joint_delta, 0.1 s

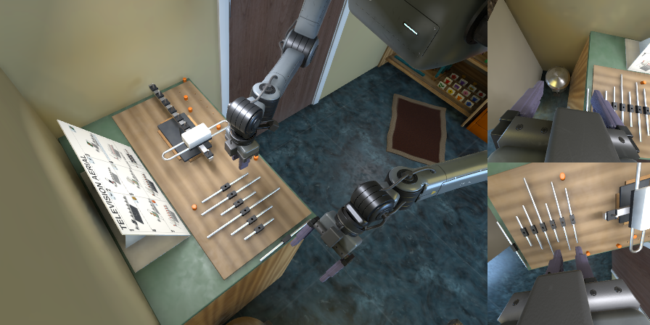R joints 7 1 -38 97 12 -104 18, 400 -35 199, 0 -5 -100, 13 -99 5, 27. L joints -33 16 -6 124 12 -51 16, 371 299 207, 63 12 -76, 17 -98 -1, 94. Torso joints 653. Base. Camera 637 403 967, -27 -47 -84, -90 44 4

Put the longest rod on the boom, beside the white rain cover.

R500501501501500499499500 L501499498499502500498500 B489535489
